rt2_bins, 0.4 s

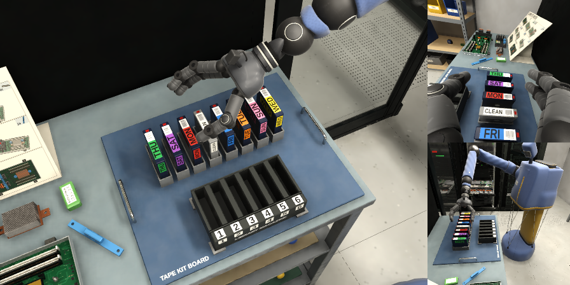R 802 407 209, 22 87 -45, 97 -21 7, 118, tips 0 -71 177, 15 70 178, -15 70 178. Base. Camera 322 666 900, 46 -30 -84, -60 -80 -4

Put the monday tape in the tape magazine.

0 132 127 116 114 141 127 56 128 128 128 128 128 128 128 128 128 128 128 128
